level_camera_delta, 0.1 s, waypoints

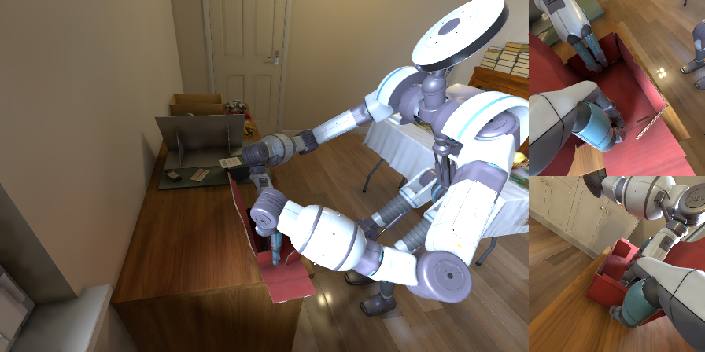R 37 696 748, 3 99 -10, 22 -10 -97, 19, tips 22 46 151, 29 84 154, 6 85 154. L 56 702 545, 16 92 -36, 26 -39 -88, 0, tips 25 -45 152, 32 -65 154, 6 -65 151. Base. Camera 726, 2 56 83, 100 -4 0

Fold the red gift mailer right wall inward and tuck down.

R498498500499500499485t502525491i500483495m500491497 L501511497496501496500t499471489i496518492m500502500 B500500500
